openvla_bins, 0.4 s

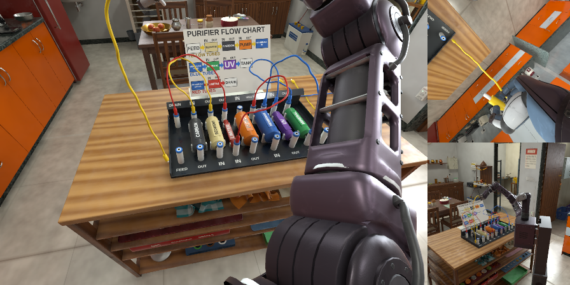R -118 -270 350, -56 -30 77, -54 84 -6, 3, tips 15 28 90, 15 48 91, 5 38 53, -9 36 47, -19 35 42. Base. Head -41 46. Camera 610, 0 -70 -72

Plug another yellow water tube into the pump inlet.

106 121 135 128 132 132 0 128 128 128 128 128 128 128 128 128 128 128 128 128 128 128 128 128 128 128 128
